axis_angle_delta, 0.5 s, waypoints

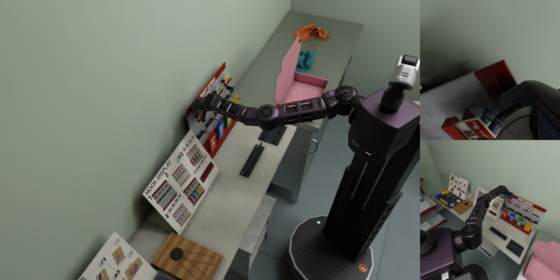R 459 -667 325, -29 -21 -93, 38 -92 9, 9, tips 12 28 105, 21 50 106, 5 50 105, -9 36 47, -18 35 43. Base. Camera 1028 447 1527, -32 -58 -75, -84 54 -6

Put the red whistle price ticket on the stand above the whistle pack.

position: -0.2 0.2 1.9; gripper: 1.6; thumb: 0.1 -0.2 0.0; index: -0.1 0.3 -0.1; middle: 0.0 0.4 0.0; ring: 0.0 -0.1 0.6; little: 0.0 -0.2 0.6
base: 0.0 0.0 0.0
